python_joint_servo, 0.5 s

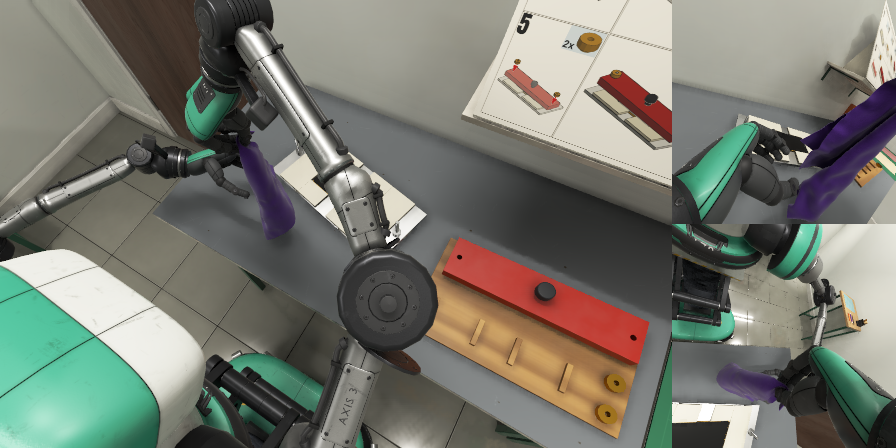R joints 125 1 -75 61 123 -96 -76, 475 123 309, 31 2 -95, -75 62 -23, 0, tips 16 43 123, 21 55 125, 4 52 124, -12 48 122, -28 51 109. L joints 13 77 -10 115 137 -34 5, 493 187 112, -12 -92 -39, -99 13 -1, 35, tips 15 -22 125, 21 -72 125, 4 -71 125, -13 -72 121, -27 -74 109. Torso joints 151. Base. Camera 250 -245 783, 33 31 -89, 52 -85 -10
right.servo_j([2.187, 0.010, -1.311, 1.062, 2.139, -1.668, -1.319])
right.gripper.move(0.000)
right.move_thumb(0.016, 0.043, 0.123)
right.move_index(0.021, 0.055, 0.125)
right.move_middle(0.004, 0.052, 0.124)
right.move_ring(-0.012, 0.048, 0.122)
right.move_little(-0.028, 0.051, 0.109)
left.servo_j([0.227, 1.338, -0.170, 2.004, 2.399, -0.588, 0.085])
left.gripper.move(0.035)
left.move_thumb(0.015, -0.022, 0.125)
left.move_index(0.021, -0.072, 0.125)
left.move_middle(0.004, -0.071, 0.125)
left.move_ring(-0.013, -0.072, 0.121)
left.move_little(-0.027, -0.074, 0.109)
torso.move(0.151)
base.move(0.000, 0.000, 0.000)

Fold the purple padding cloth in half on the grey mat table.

right.move_thumb(0.017, 0.056, 0.118)
right.move_index(0.020, 0.045, 0.121)
right.move_middle(0.004, 0.048, 0.123)
right.move_ring(-0.012, 0.049, 0.122)
right.move_little(-0.027, 0.051, 0.109)
left.servo_j([0.249, 1.293, -0.244, 2.083, 2.369, -0.459, 0.151])
left.gripper.move(0.017)
left.move_thumb(0.016, -0.038, 0.121)
left.move_index(0.021, -0.064, 0.124)
left.move_middle(0.004, -0.066, 0.124)
left.move_ring(-0.013, -0.070, 0.121)
left.move_little(-0.027, -0.071, 0.109)
